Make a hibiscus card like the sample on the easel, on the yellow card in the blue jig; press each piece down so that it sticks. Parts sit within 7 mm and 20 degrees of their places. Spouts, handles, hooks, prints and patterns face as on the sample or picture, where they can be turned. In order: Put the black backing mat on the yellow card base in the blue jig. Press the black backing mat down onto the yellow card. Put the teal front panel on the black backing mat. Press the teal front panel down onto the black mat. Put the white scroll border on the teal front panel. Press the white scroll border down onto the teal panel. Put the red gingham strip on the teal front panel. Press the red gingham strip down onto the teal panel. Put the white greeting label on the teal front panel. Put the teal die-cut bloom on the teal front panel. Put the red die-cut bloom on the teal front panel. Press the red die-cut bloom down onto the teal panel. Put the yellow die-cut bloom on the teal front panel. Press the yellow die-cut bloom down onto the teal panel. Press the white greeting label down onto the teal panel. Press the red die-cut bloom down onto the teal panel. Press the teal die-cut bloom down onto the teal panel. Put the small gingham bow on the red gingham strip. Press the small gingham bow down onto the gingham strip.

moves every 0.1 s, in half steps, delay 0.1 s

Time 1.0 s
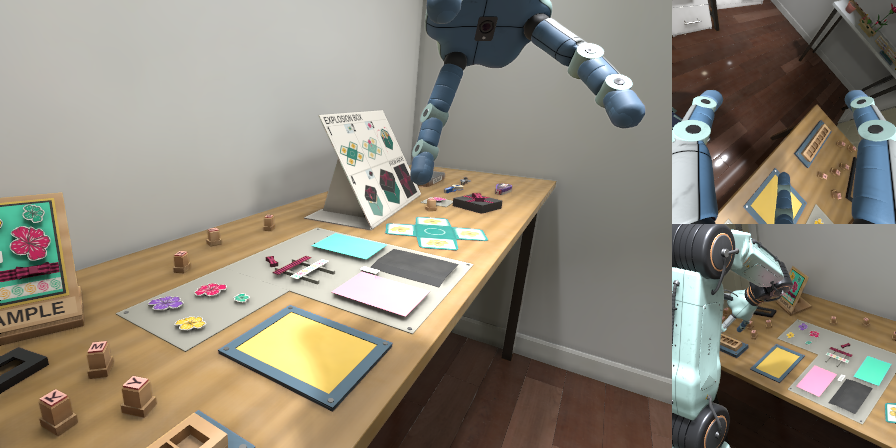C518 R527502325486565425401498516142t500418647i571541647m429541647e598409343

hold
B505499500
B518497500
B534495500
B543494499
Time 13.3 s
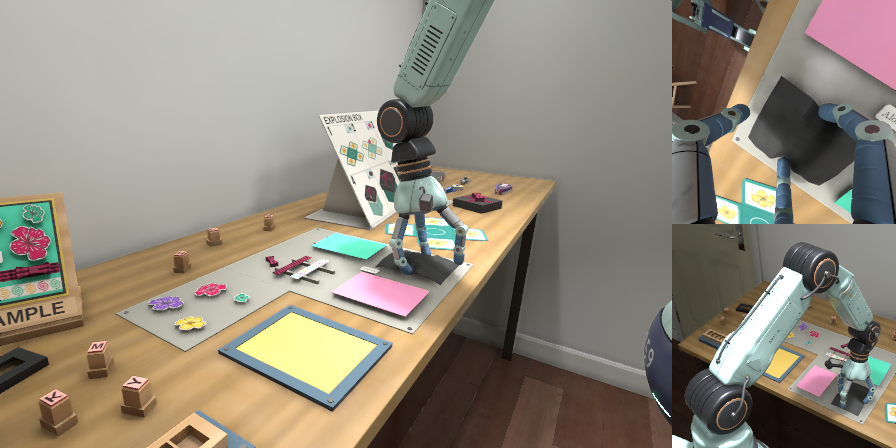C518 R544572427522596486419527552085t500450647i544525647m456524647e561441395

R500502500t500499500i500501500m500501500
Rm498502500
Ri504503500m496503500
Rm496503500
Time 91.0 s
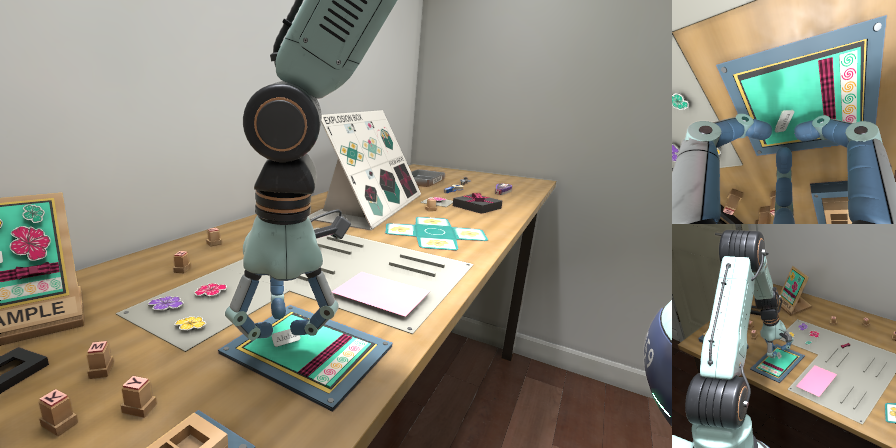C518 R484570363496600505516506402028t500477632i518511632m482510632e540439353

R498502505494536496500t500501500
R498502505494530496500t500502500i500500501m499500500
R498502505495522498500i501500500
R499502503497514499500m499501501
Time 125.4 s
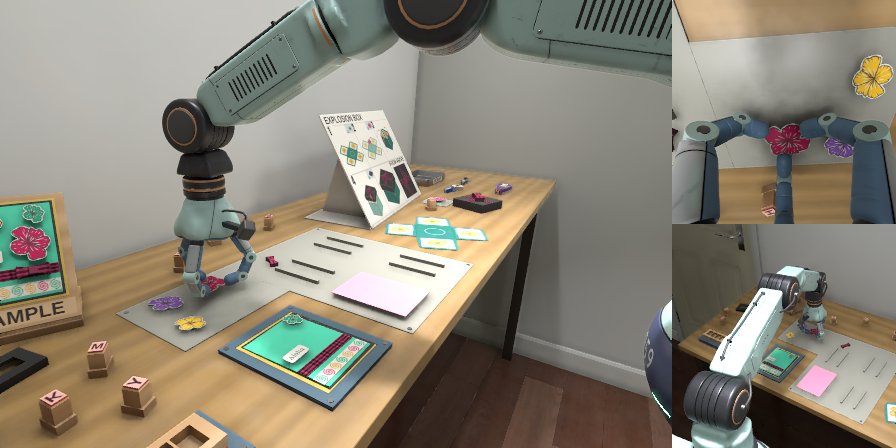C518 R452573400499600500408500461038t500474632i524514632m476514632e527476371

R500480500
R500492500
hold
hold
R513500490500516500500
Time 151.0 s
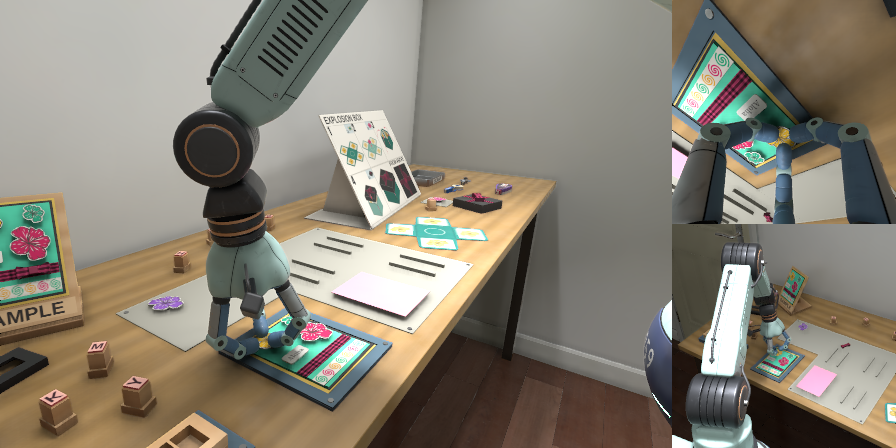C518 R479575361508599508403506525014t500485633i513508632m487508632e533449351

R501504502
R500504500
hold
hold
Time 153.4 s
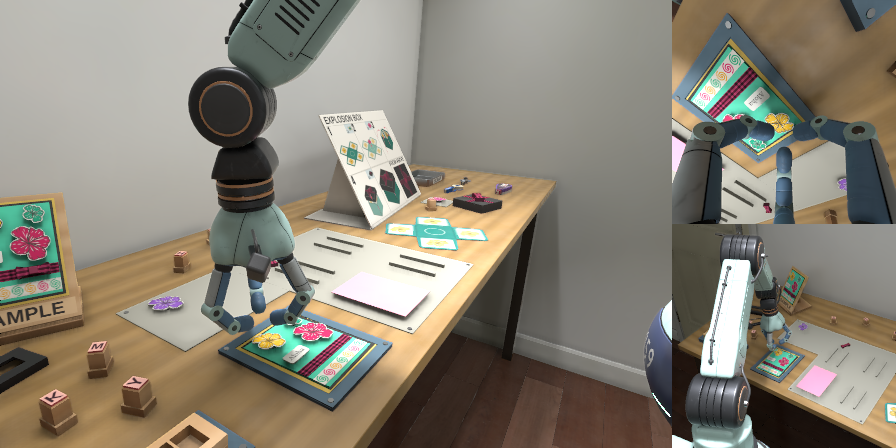C518 R478567361505600506403503524025t500480633i518510632m482511632e537443351

hold
Rt500497502i502502502m498501502
Rt500486510i513508511m487507511
Rt500463517i533519517m467519517
Rt500450513i545526513m455526513
Rt500458505i541524503m459524503
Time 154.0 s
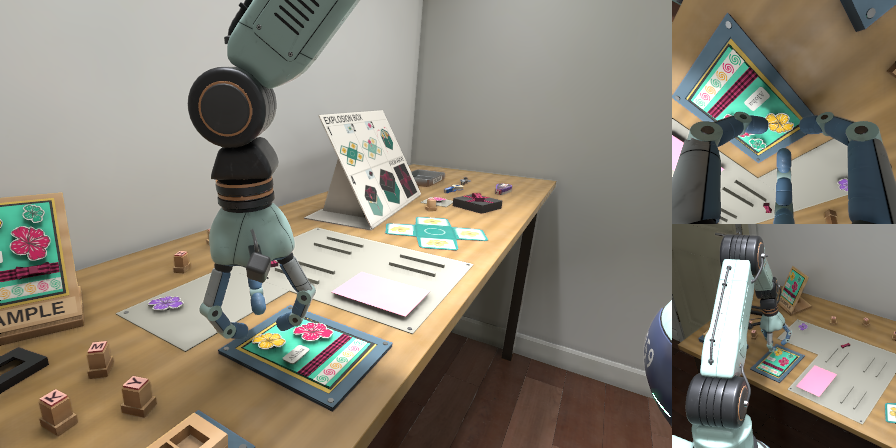C518 R478567361505600506403504524089t500447649i546526649m454526649e537443351

Rt500475498m475515497
Rt500487497
Ri504502499m496502499
Rt500495499
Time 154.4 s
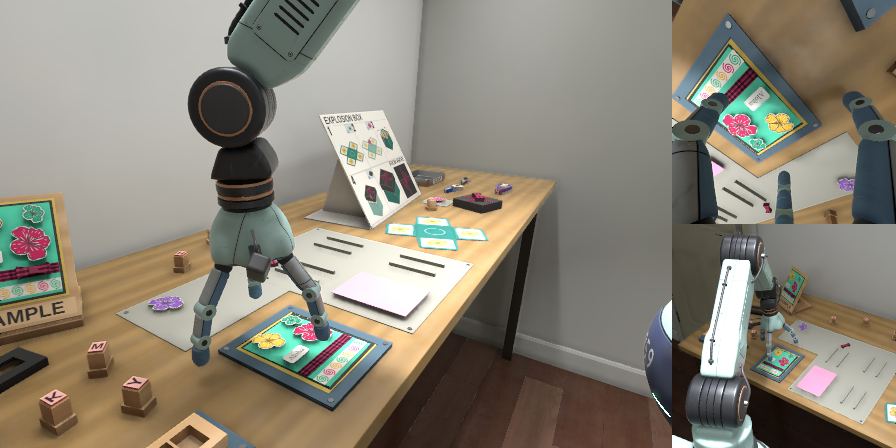C518 R478567361505600506403504524142t500421647i570541647m430541647e537443351

R503494503
R508484509
R523478523503500497500
R543484542506500493500
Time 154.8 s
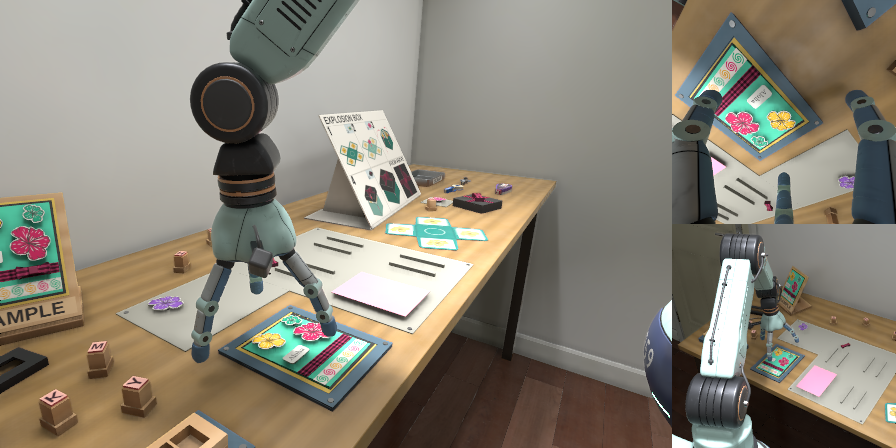C518 R480565363505600506403504524142t500417647i571541647m429541647e539440352

R553492555506502493500
R556498558506500493500
R550504548507500495500
R533514529505500496500
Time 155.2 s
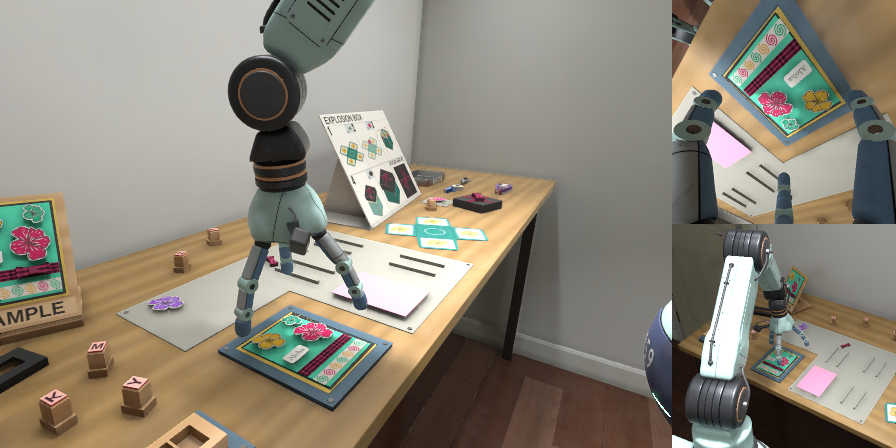C518 R491563374510599510403507525142t500417647i571541647m429541647e543436357

R515516513503500497500
R504510505
hold
hold
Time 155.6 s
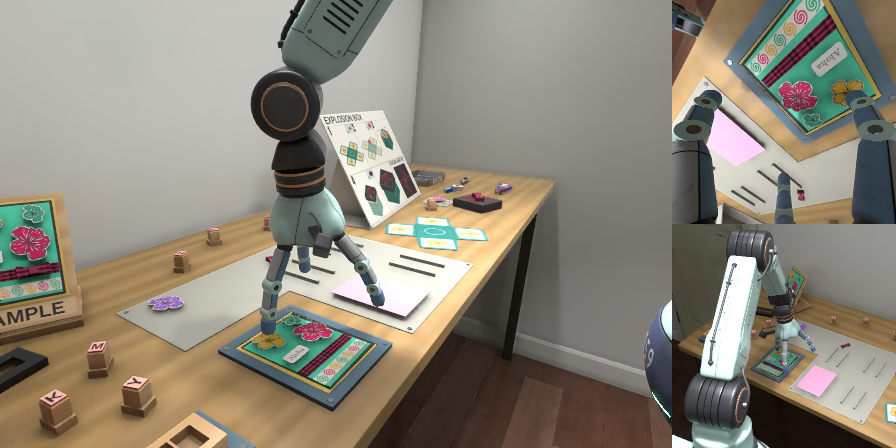C518 R494566377512599512404508525142t500417647i571541647m429541647e542437358

R500508500
R500518500
R500520500
R500514500
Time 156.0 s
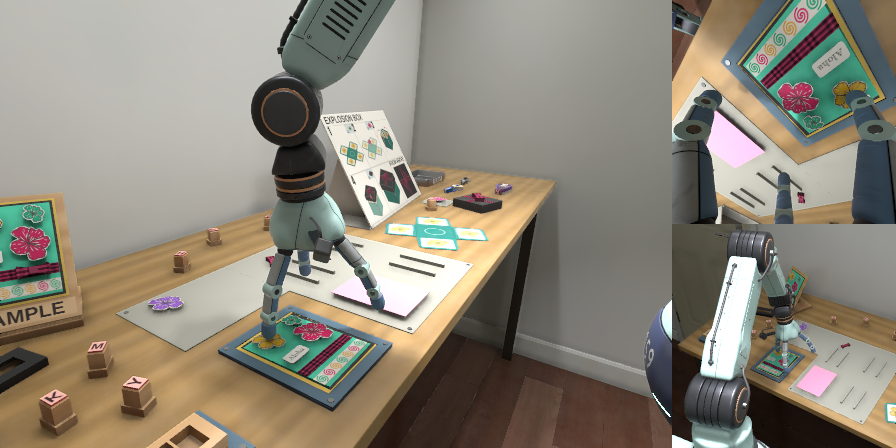C518 R495568377512599512404508525142t500417647i571541647m429541647e541439358

R500508500
R500506500502500499500
hold
hold
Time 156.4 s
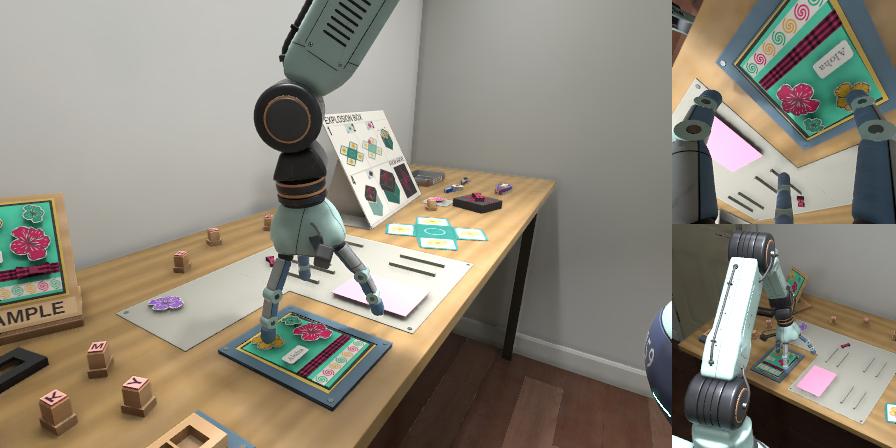C518 R494569377510599512403507525142t500417647i572541646m429541647e541439358

R502490499i499500500
R503478497
R517480488
R533492477
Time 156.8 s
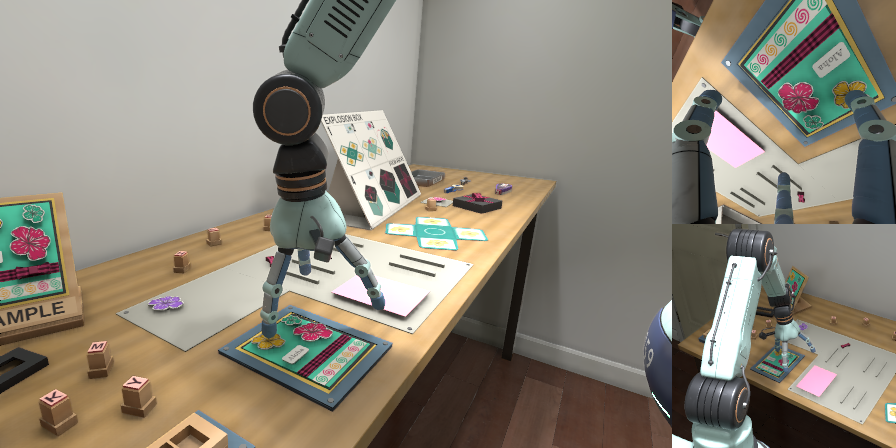C518 R496566376511599512404508525142t500417647i571541647m429541647e543436357

R542506471
R541514473
R526518484
R508516494
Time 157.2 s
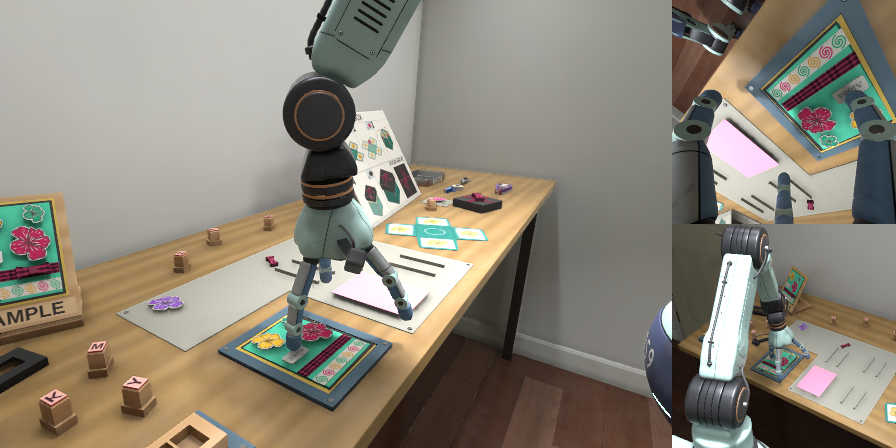C518 R504568371511599513404508525142t500417647i571541646m429541647e544434355

R500510500
hold
R500506500i500501500
hold
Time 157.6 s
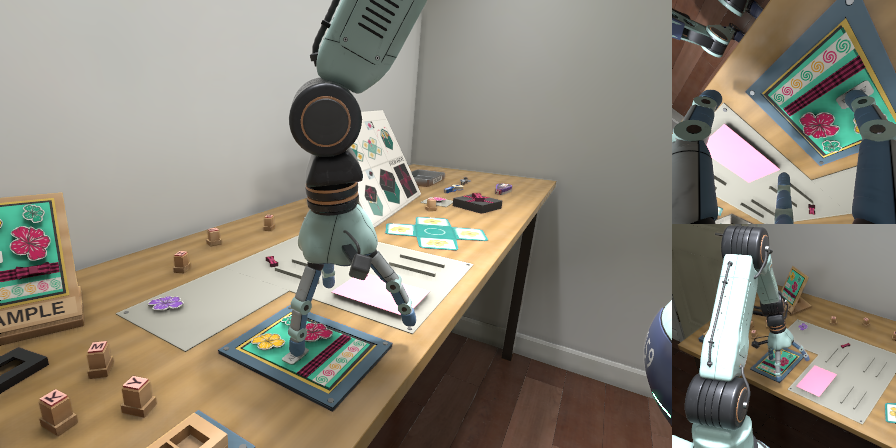C518 R504569371510599512403507525142t500417647i571541646m429541647e544434355

hold
R500490500
R499476503i501501500
R504480514
R510492528
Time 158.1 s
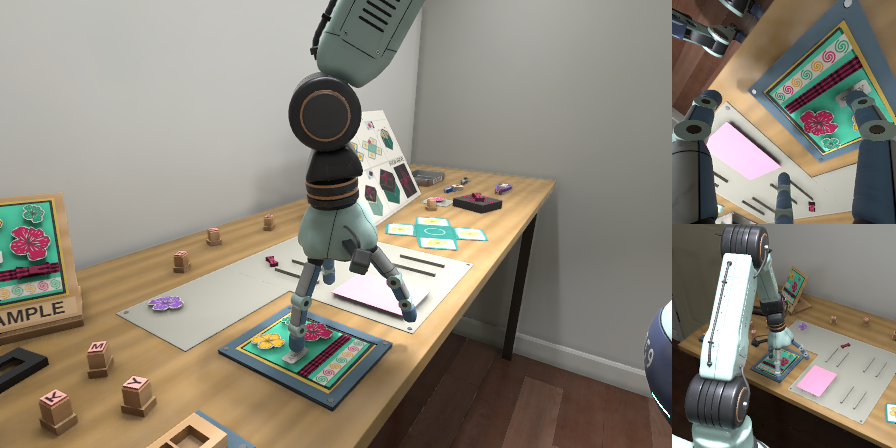C518 R504566371511599512403508525142t500417647i571542646m429541647e546432355

R516500546i499499500
R517502554
R514510542
R510518524
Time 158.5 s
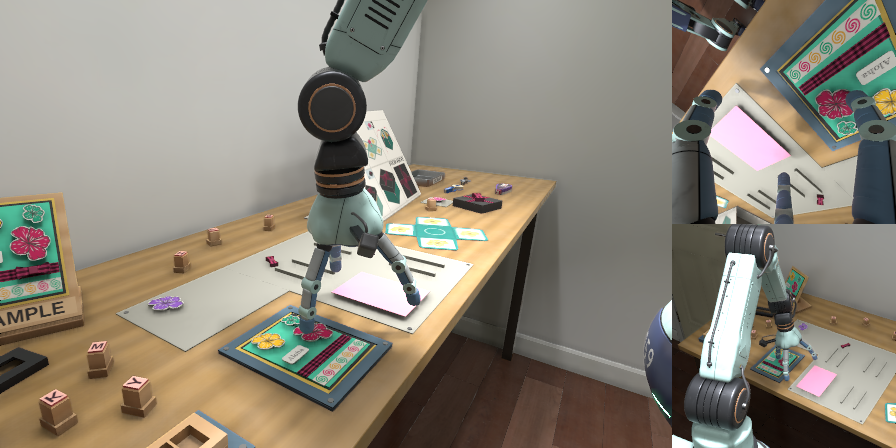C518 R507566381511599512404508525142t500417647i570541646m429541647e547433360

R505518511
R502514504
R500508500
hold
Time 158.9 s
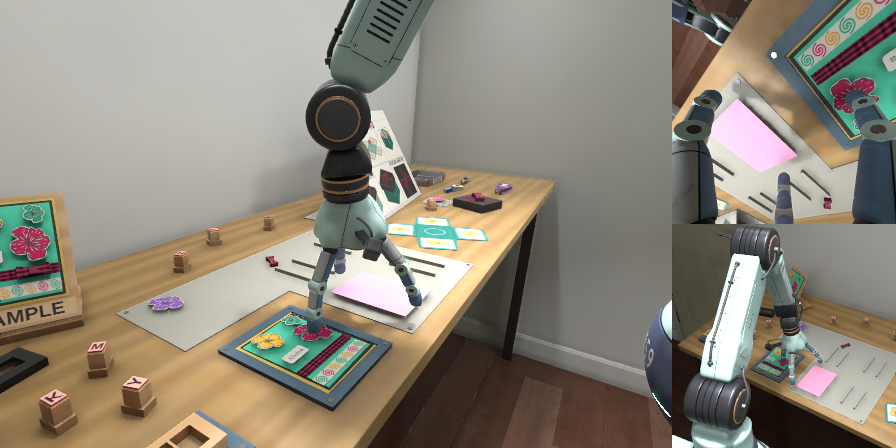C518 R508569383511599512403508525142t500417647i571541646m429541647e546434362

Ri500500501
hold
hold
R497490499
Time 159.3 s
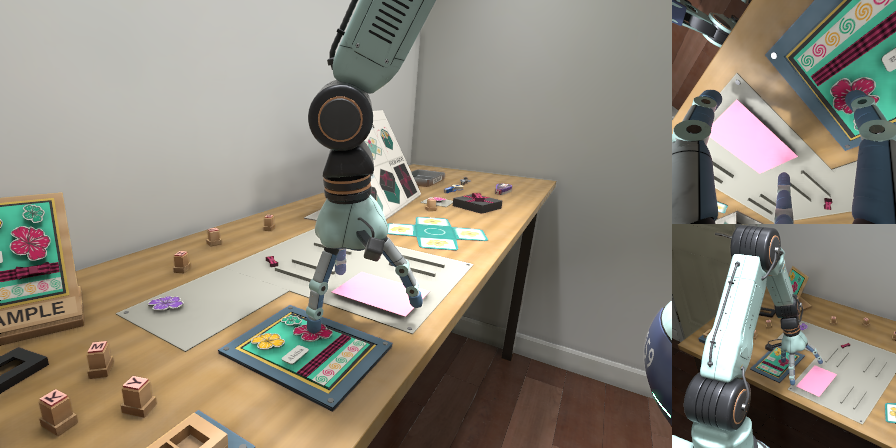C518 R508569383510599511403507525142t500417647i571541647m429541647e547434362

R496478502
R484480514
R472494525
R466508532
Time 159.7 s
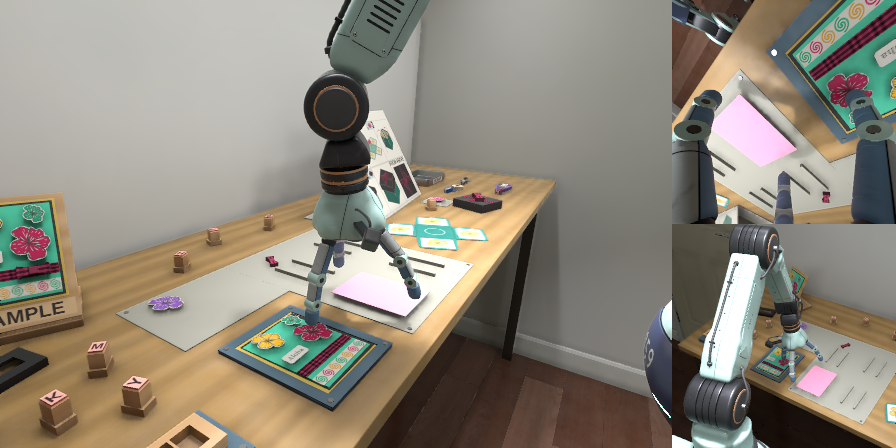C518 R506565385511599512404508525142t500417647i571541647m429541647e547434362

R467516530
R481518517
R493516505
R500510500
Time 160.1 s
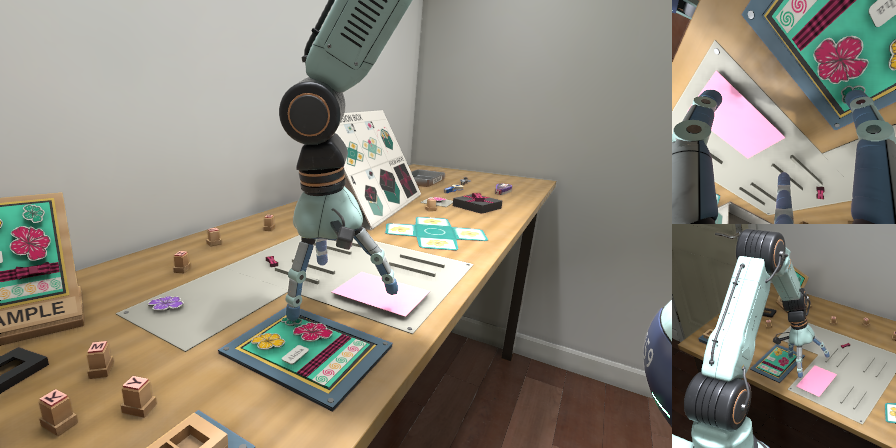C518 R501568390512599512404508525142t500417647i571541647m429541647e544438365

hold
hold
hold
R500490500i500500499
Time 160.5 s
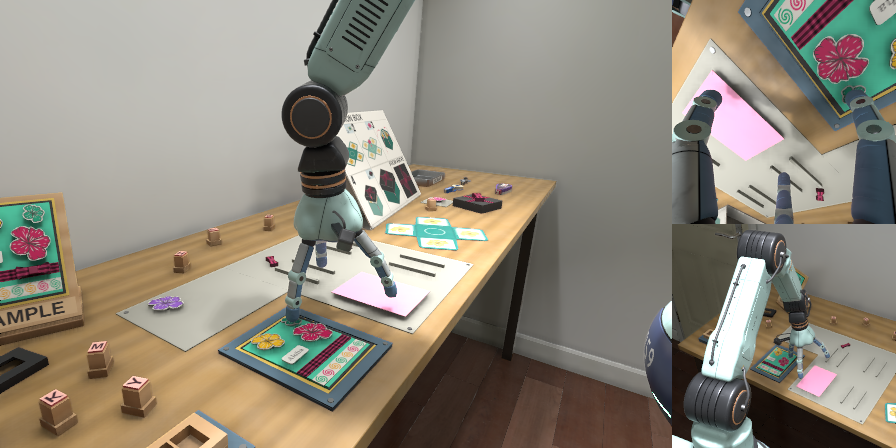C518 R500569390510599511403507525142t500417647i571541647m429541647e544438365

R499478503
R492480517
R485492540i500501500
R474500566
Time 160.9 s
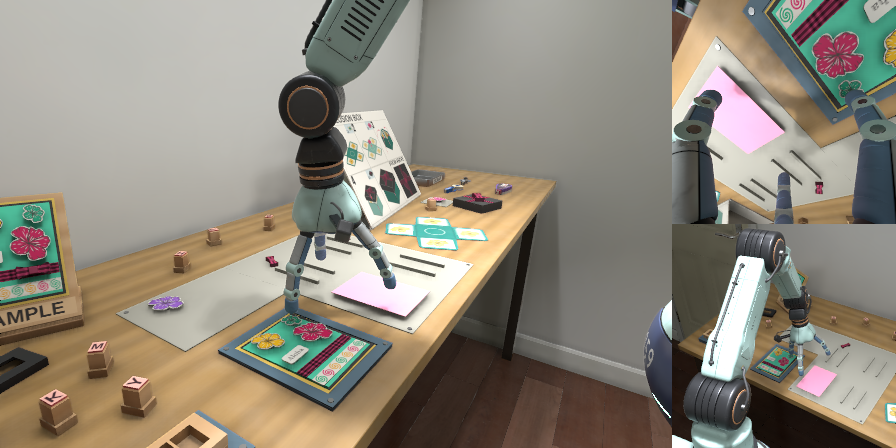C518 R499565393511599512404508525142t500417647i571541646m429541647e545438366

R465502585
R462500598
R461500600
R459502601
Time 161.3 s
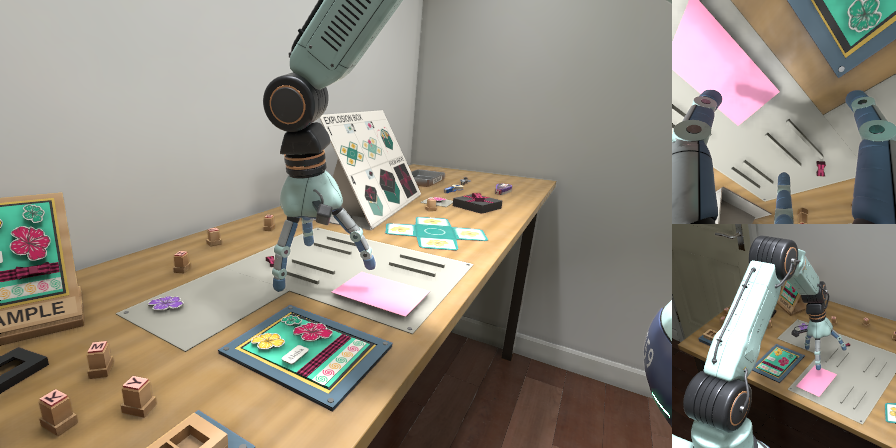C518 R492565412512599512404509525142t500417647i571541646m429541647e542447376

R459502601
R462502598
R465500590
R473500569
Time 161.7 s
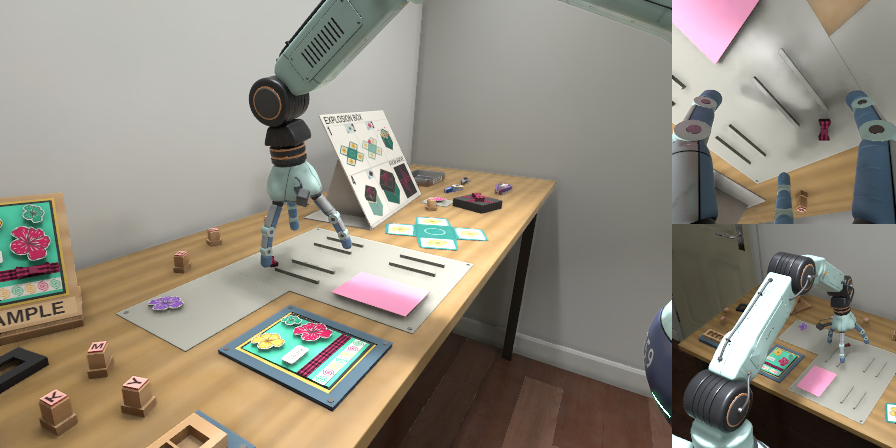C518 R484566433512599512404509525142t500417647i571541646m429541647e539462386

R483500545
R490500522
hold
hold
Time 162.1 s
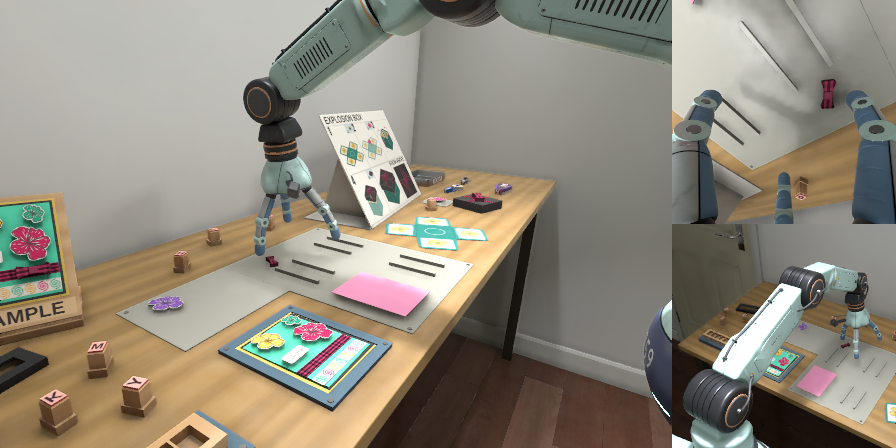C518 R481566442512599512404509525142t500417647i571541646m429541647e538468389

hold
R501510502
R503518501
R503522501
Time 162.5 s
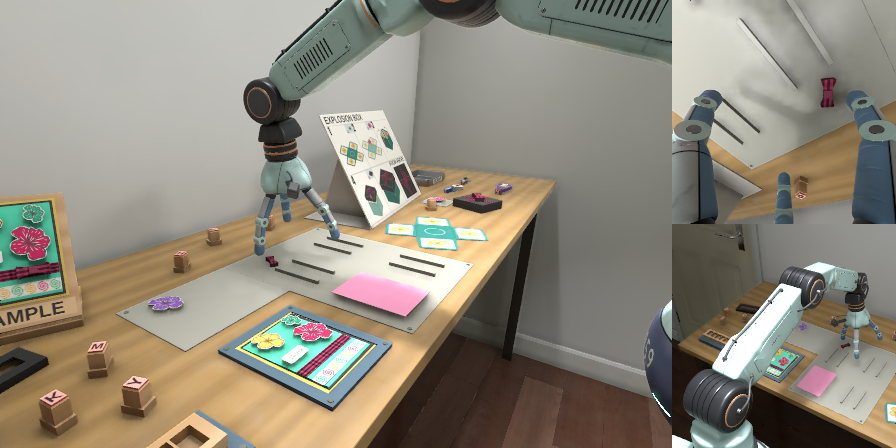C518 R481567442512598513404508525142t500417647i571541646m429541647e538469389

R503520503
R503512503
R506504504
R511500506
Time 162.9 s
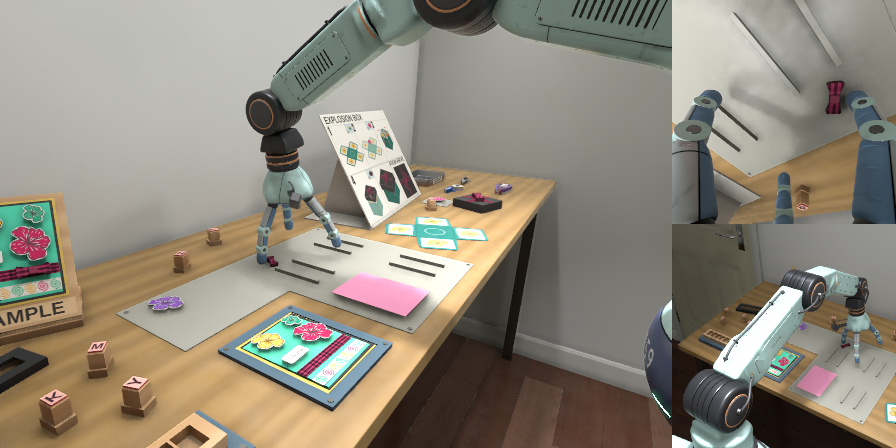C518 R482570442512598513404508525142t500417647i571541646m429541647e538470389

R515500509
R514498511
R514500511
R515500513
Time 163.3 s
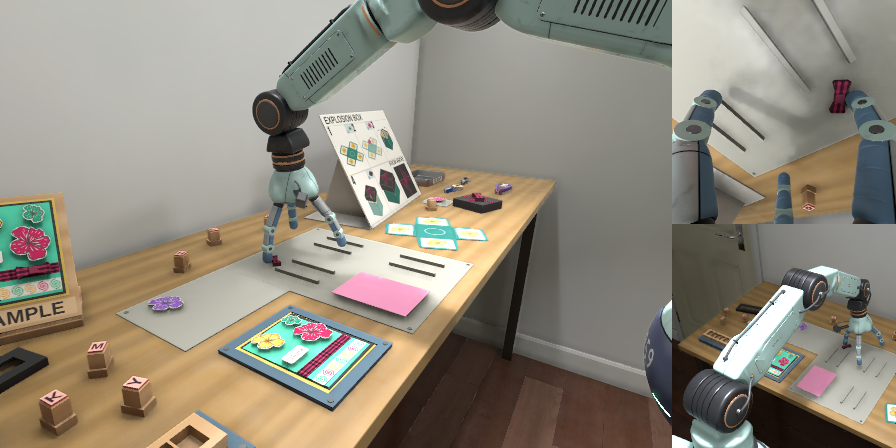C518 R485570444512598513404508525142t500417647i571541646m429541647e540469391

R512500512
R507498506
R500494500
R497482497
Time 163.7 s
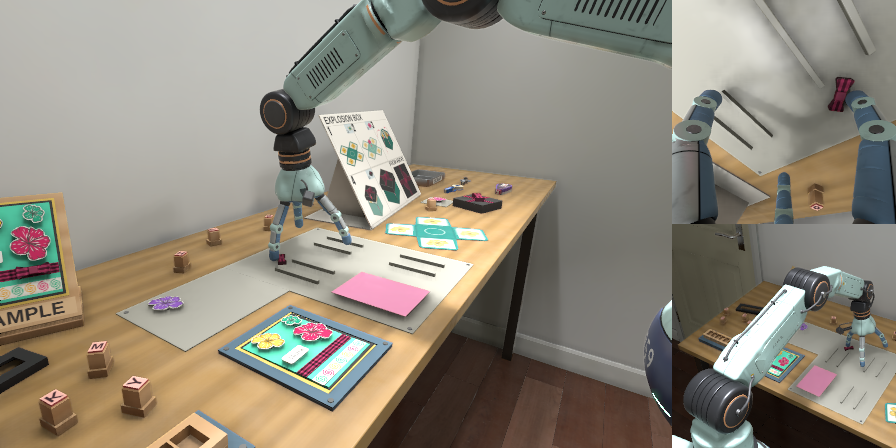C518 R487570446512598513404508525142t500417647i571541646m429541647e541468391

R496470495
R497476497
hold
hold
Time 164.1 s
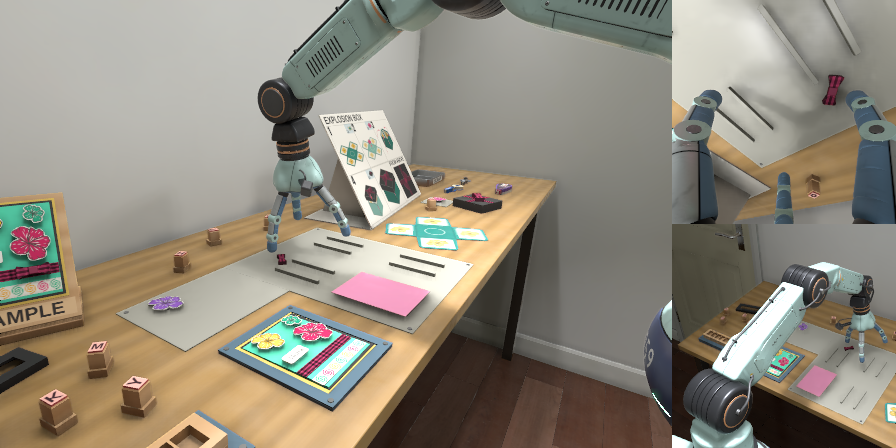C518 R486565446512598513404508525142t500417647i571541646m429541647e541465391

R500480500t500506500i495496500m505497500
R500460500t500513500i490493500m510494500
R500452500i490494500m510494500
R500460500t500509500i490495500m509495500
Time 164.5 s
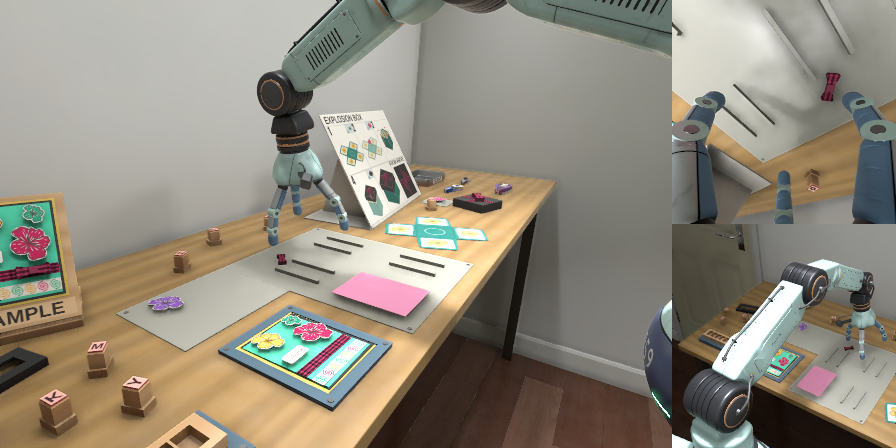C518 R486560446512598513404508525131t500426647i564536647m436537647e542462390

R500476500t500506500i490495500m509495500
R500492500t500505500i490494500m510495500
Rt500506500i490494500m509495500
Rt500507500i490494500m509494500
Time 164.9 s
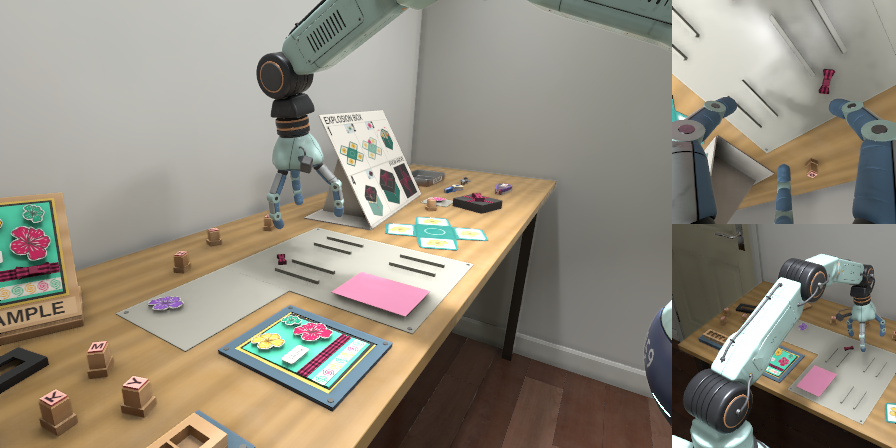C518 R486555445512598513404508525108t500435647i552530647m447531647e543460389

Rt500507500i490494500m509494500 B499500500
Rt500508500i490494500m510494500 B492498500
Rt500508500i490494500m510495500 B480496500
Rt500509500i490494500m510494500 B472494500
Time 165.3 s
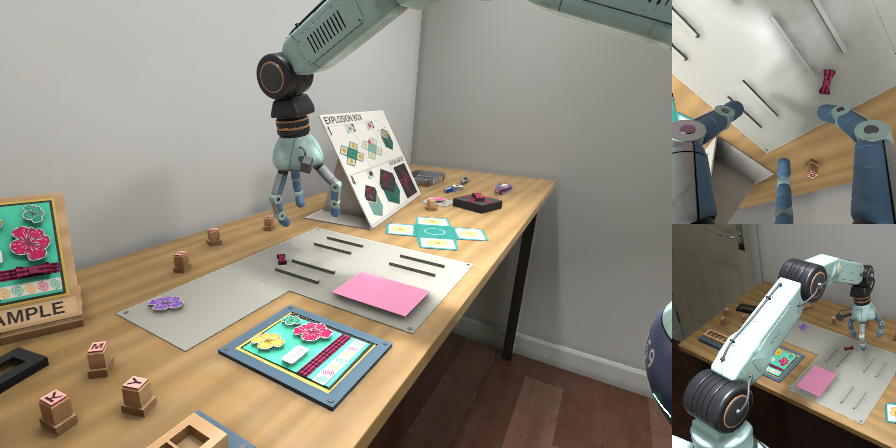C518 R487556445512598513404509525085t500444647i541524647m458524647e546460389

Rt500508500i491495500m510494500 B475495500
Rt500509500i495497500m505497500 B487497500
Rt500511500i497498500m505497500
Rt500512500
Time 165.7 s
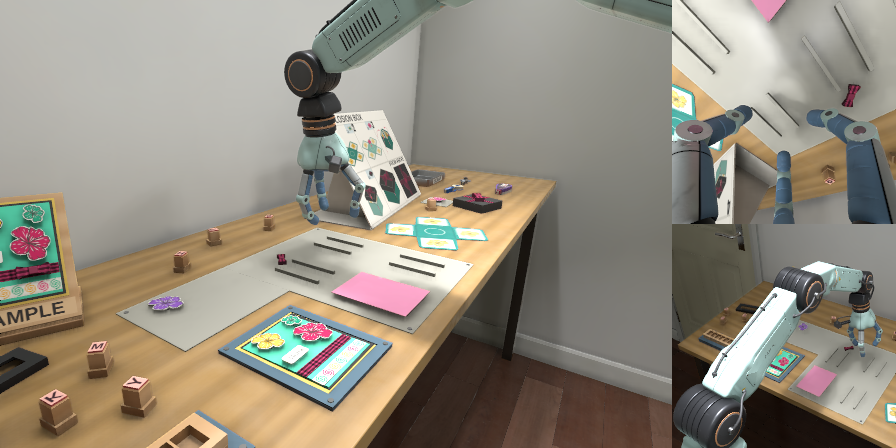C518 R497555443511599513404508525064t500454647i532518647m467519647e553460387

Rt500506498i490494497m511494497
Rt500504500i499500500m501500500
Rt500502500
hold
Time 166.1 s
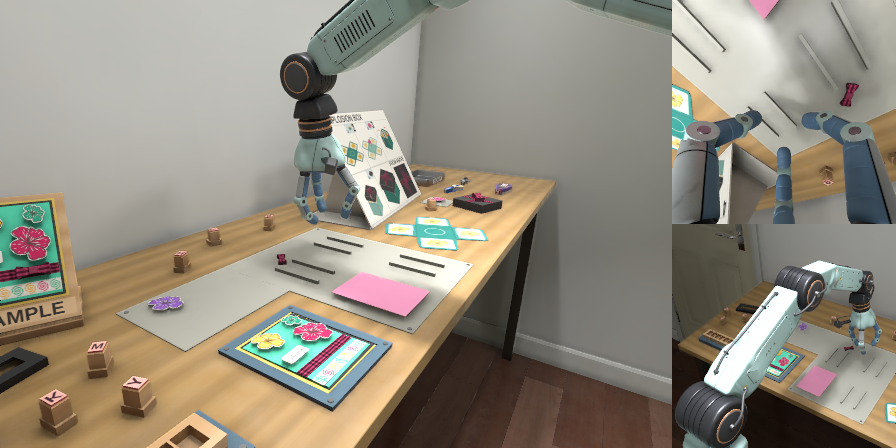C518 R496555443512598513404508525050t500463646i527516646m473516646e553460387

Rm498501500
Ri501500500
hold
hold
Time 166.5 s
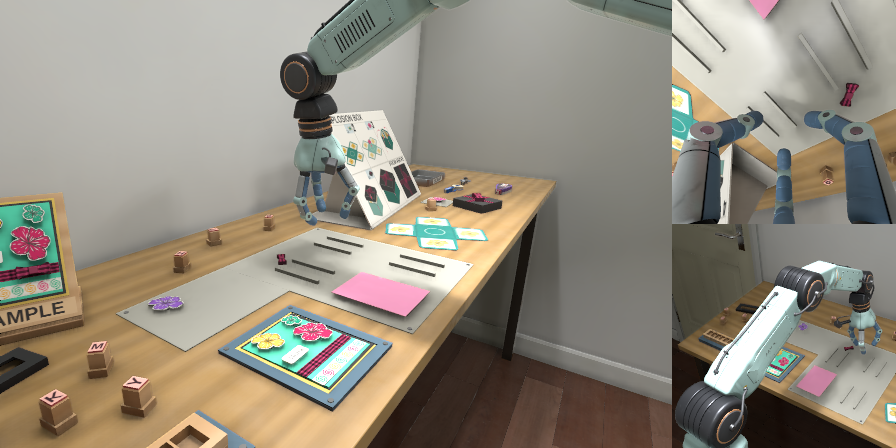C518 R496555443512598513404508525054t500465647i530517647m470517647e553460387

R500502504503502501500
R499504513508504503500
R499506529516508506500
R498510540522512510500
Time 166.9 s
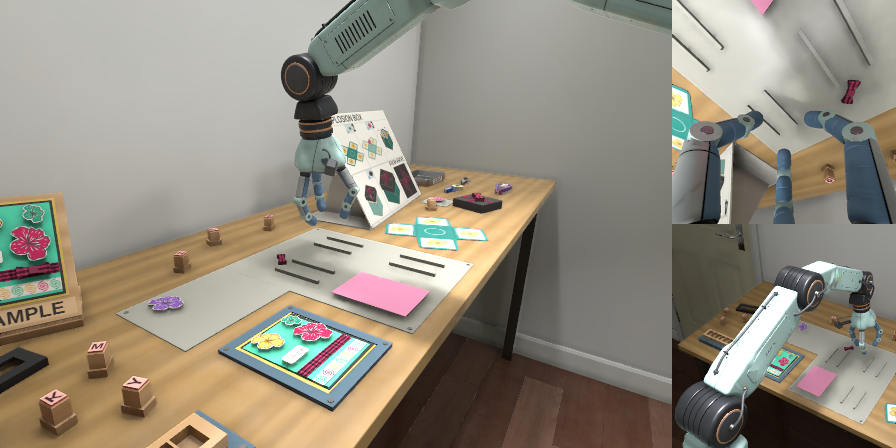C518 R496556446511598517404506528054t500465647i530517647m470517647e553460387

R494512551529514516500
R487510556533514520500
R480506555534512529500
R471506548531510536500
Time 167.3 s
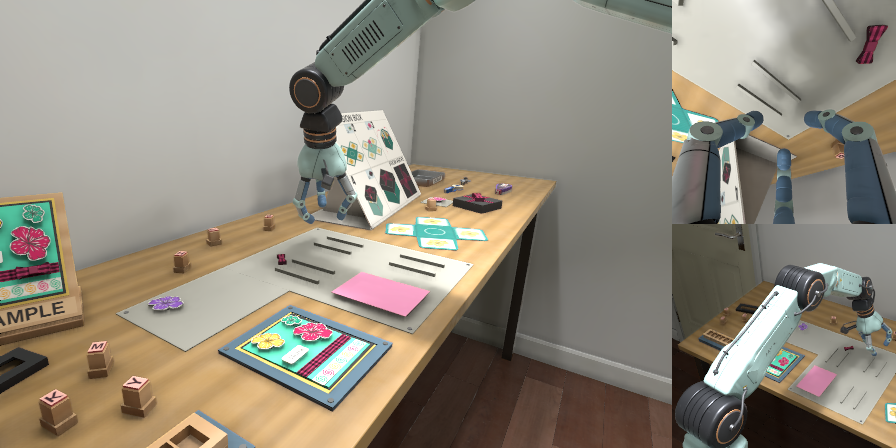C518 R494558457501593537408487537054t500465647i530517647m470517646e554458388

R461504535526504545500
R453506512518498551500
R447506484505494552500
R444510457491488554500
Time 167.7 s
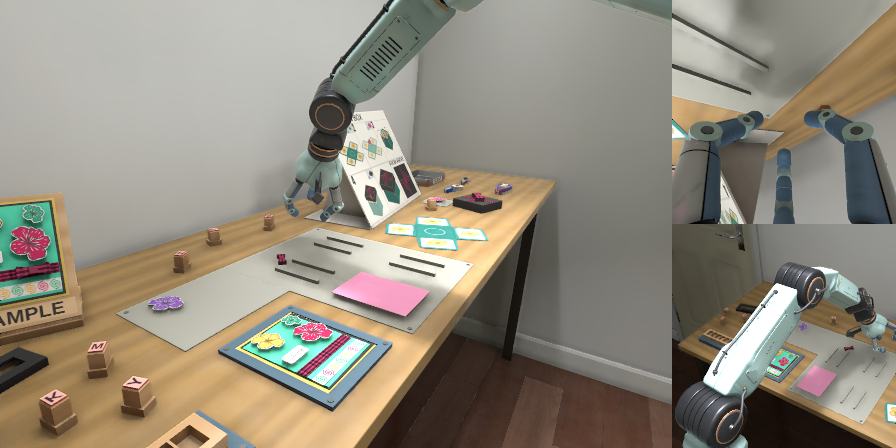C518 R484559463472581551420451534054t500465647i530517647m470517646e556455387

R448514437479484551500
R459516431467484545500
R467508434459488540500
R479496442449490538500
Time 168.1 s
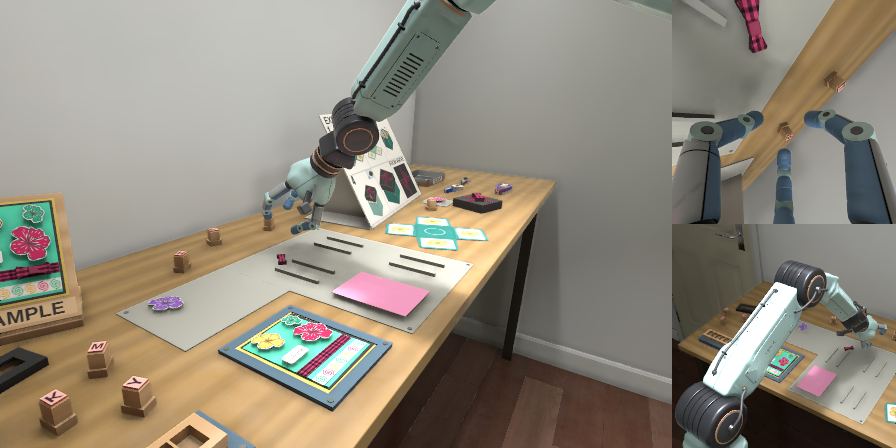C518 R473562450440573533437432538054t500465647i530517647m470517646e557455389

R490480456444494536500
R501474462443496529500
R510474463443496520500
R515478465449494514500
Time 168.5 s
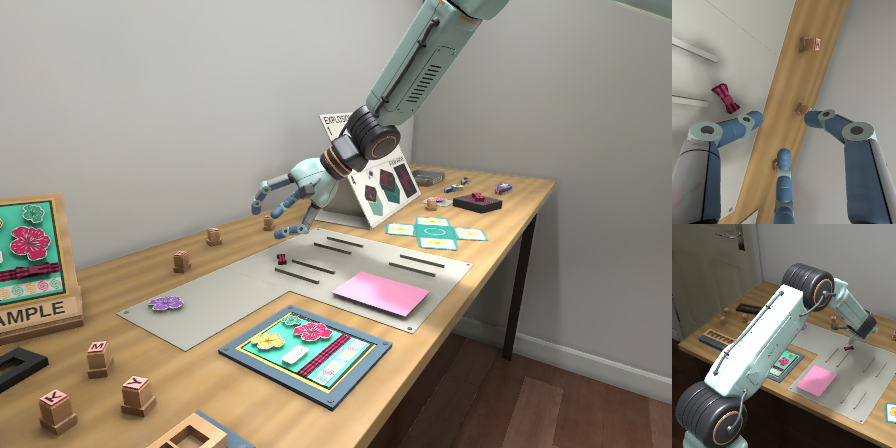C518 R471557439423564503451439562054t500465647i530517647m470517646e561455394

R518482470458494508500
R516484478467496506500
R512488484479496503500
R508496492489498500500
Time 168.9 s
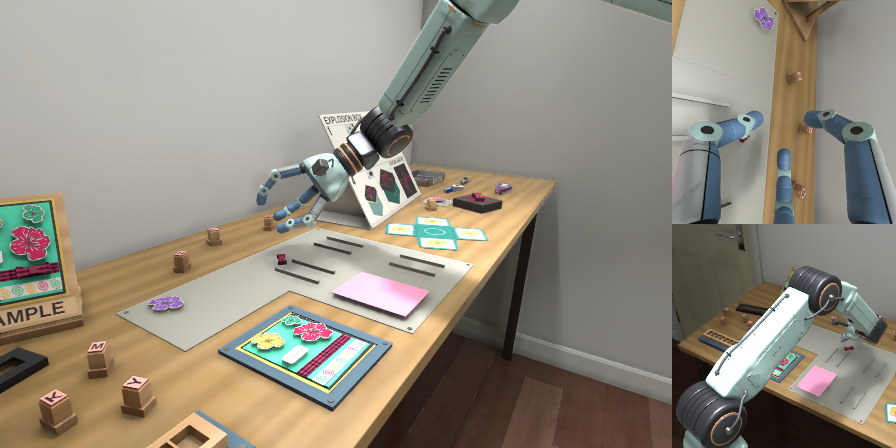C518 R474554433420558483452456576054t500465647i530517647m470517646e564455397

hold
R500500500
hold
hold
R500514500
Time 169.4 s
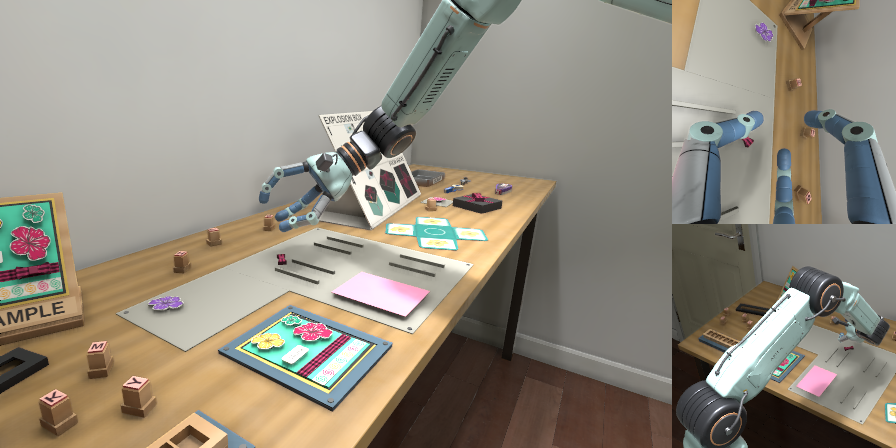C518 R475553432420557481451458577054t500465647i530517647m470517646e564455397

R500528500
R498542501
R498550501
R500544500
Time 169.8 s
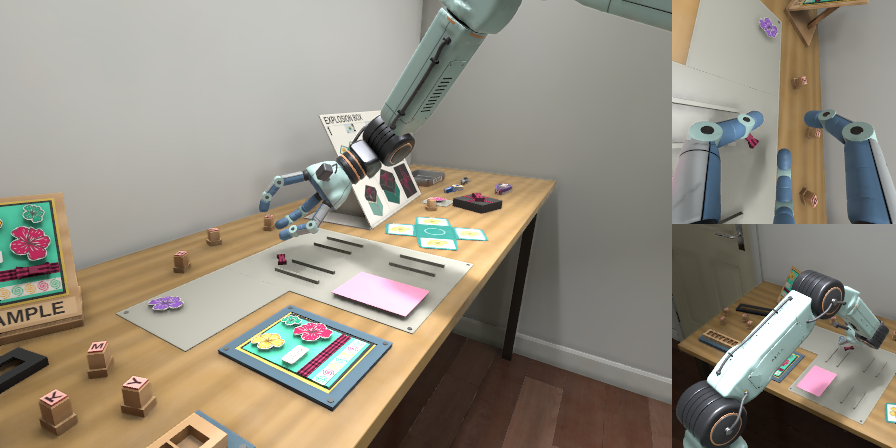C518 R475560432421557481451459577054t500465647i530517647m470517646e562461399

R500530500
R500516500
R500504500501498502500
hold
